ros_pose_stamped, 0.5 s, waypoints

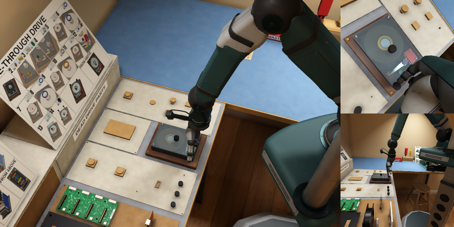R 281 335 85, -53 28 -80, 71 -37 -60, 49, tips 15 3 124, 15 91 125, 6 44 74. Base. Camera -340 606 1145, 59 -19 -79, -31 -95 0
pose: {position: {x: 0.2807, y: 0.3350, z: 0.0855}, orientation: {x: -0.813, y: -0.488, z: 0.163, w: 0.272}}
gripper: {position: 0.0493}
thumb: {thumb_x: 0.0154, thumb_y: 0.0033, thumb_z: 0.1244}
index: {index_x: 0.0150, index_y: 0.0915, index_z: 0.1250}
middle: {middle_x: 0.0064, middle_y: 0.0437, middle_z: 0.0740}
base: {forward: 0.0000, left: 0.0000, turn_left: 0.000}

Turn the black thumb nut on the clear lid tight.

pose: {position: {x: 0.2988, y: 0.3465, z: 0.0855}, orientation: {x: -0.948, y: 0.037, z: -0.012, w: 0.317}}
gripper: {position: 0.0348}
thumb: {thumb_x: 0.0152, thumb_y: 0.0028, thumb_z: 0.1243}
index: {index_x: 0.0149, index_y: 0.0814, index_z: 0.1260}
middle: {middle_x: 0.0057, middle_y: 0.0439, middle_z: 0.0739}
base: {forward: -0.0001, left: 0.0000, turn_left: 0.001}
